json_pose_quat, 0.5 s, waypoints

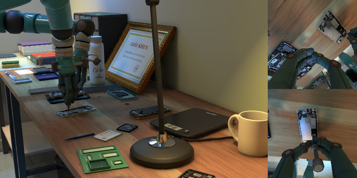R 500 -78 56, 1 0 -100, 16 -99 0, 3, tips 0 -9 145, 12 9 146, -12 13 145. L 562 49 56, -29 -12 -95, -70 -65 29, 0, tips 0 6 145, 12 -4 146, -12 -3 146. Base. Camera 172 -1256 391, 43 87 -25, 90 -45 -2
{"right": {"position": [0.500, -0.078, 0.056], "rotation": [0.000, 0.997, 0.080, 0.005], "gripper": 0.003, "thumb": [0.000, -0.009, 0.145], "index": [0.012, 0.009, 0.146], "middle": [-0.012, 0.013, 0.145]}, "left": {"position": [0.562, 0.049, 0.056], "rotation": [0.112, 0.903, -0.400, -0.109], "gripper": 0.000, "thumb": [0.000, 0.006, 0.145], "index": [0.012, -0.004, 0.146], "middle": [-0.012, -0.003, 0.146]}, "base": [0.000, 0.000, 0.000]}

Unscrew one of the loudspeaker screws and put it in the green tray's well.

{"right": {"position": [0.500, -0.079, 0.056], "gripper": 0.000, "thumb": [0.000, 0.005, 0.138], "index": [0.012, 0.004, 0.144], "middle": [-0.012, -0.005, 0.137]}, "left": {"thumb": [0.000, 0.004, 0.144], "index": [0.012, -0.002, 0.145], "middle": [-0.012, -0.002, 0.146]}}
